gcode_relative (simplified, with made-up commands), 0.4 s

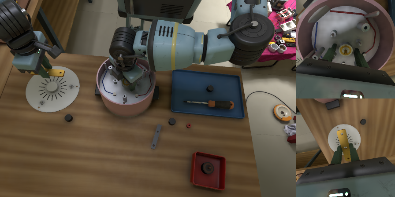R 411 -343 177, 0 0 -100, 100 2 0, 23. L 384 -90 100, 0 0 -100, 69 72 0, 56. Base. Camera 718 -31 730, -40 4 -92, -7 100 7

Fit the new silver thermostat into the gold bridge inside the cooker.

T1 G91 G1 X0.0 Y0.0 Z0.0 A0.0 B0.0 C0.0 S17.5
T2 G91 G1 X1.1 Y0.9 Z41.9
